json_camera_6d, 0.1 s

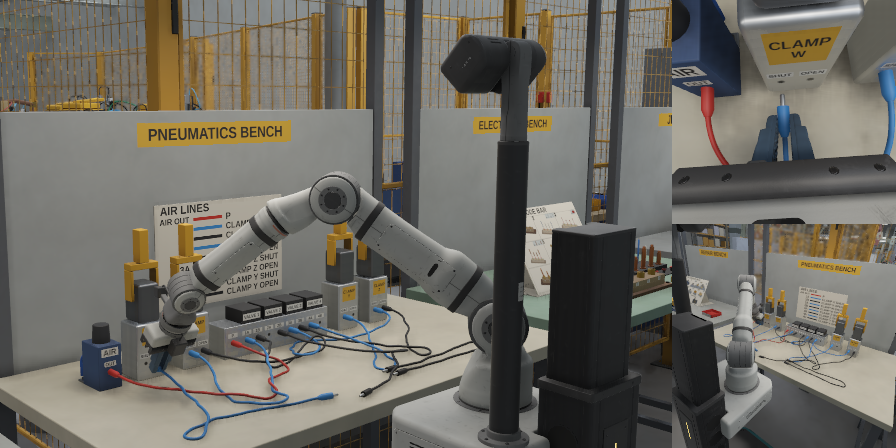R -392 312 1880, -37 76 53, 73 -10 67, 12. Base. Camera 633, 0 -99 -15
{"arm": {"position": [-0.392, 0.312, 1.880], "rotation": [-0.567, -0.636, 0.523, 0.734, -0.103, 0.671], "gripper": 0.012}, "base": [0.000, 0.000, 0.000]}

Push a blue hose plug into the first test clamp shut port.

{"arm": {"position": [-0.394, 0.313, 1.883], "rotation": [-0.568, -0.635, 0.524, 0.733, -0.100, 0.673], "gripper": 0.000}, "base": [0.000, 0.000, 0.000]}
